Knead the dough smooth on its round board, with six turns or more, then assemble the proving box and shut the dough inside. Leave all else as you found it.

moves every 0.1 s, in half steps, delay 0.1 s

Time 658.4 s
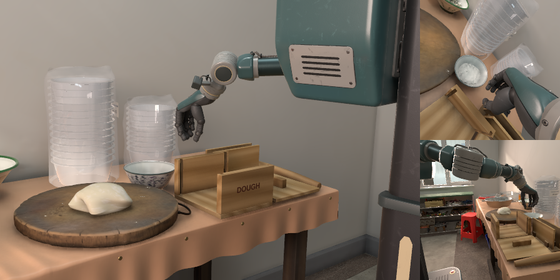C513 R491575604502600505418499557013t516534622i521561624m504564625r488564622l472567609e592519567

R570490580496522501500t501510497i500494498m500496499e529484499
R570494578497520503500t499498501i500502501m500499501
R568502576497518503500t500506499i500498500m500499500
R558516564498514500500t499492503i500506502m500502501
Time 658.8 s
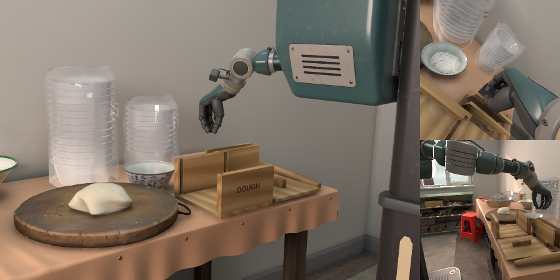C513 R504574619501600501427500568007t516538622i521558624m504561624r488564622l472566609e597516567

R539526544500508500500
R523524525
R510512508i500501500
Rt500499500
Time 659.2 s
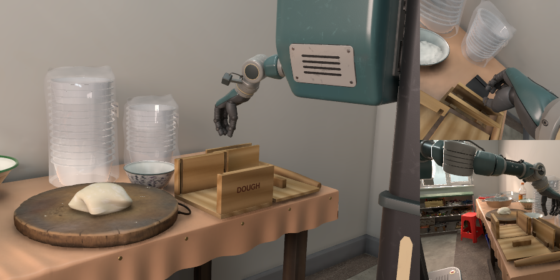C513 R513579631500600499432501573018t515531625i521563626m504563625r488564622l472566609e598517566

hold
hold
hold
R501520494
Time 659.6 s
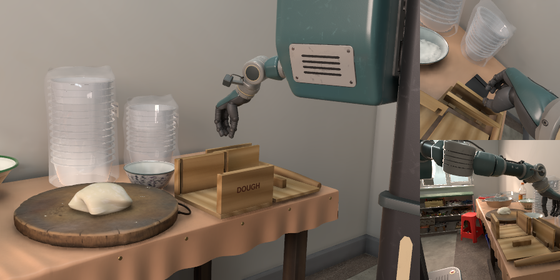C513 R513579631500600500432500573018t515530625i521563625m504563625r488564622l472566609e598517566

R504542491
R504546493
R503538495
R501532496
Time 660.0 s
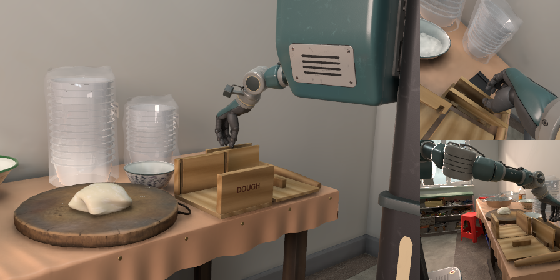C513 R514588630500600500432500573018t515530625i521563625m504563625r488564622l472566609e597521565

R501530496
R499516496
hold
R501498498
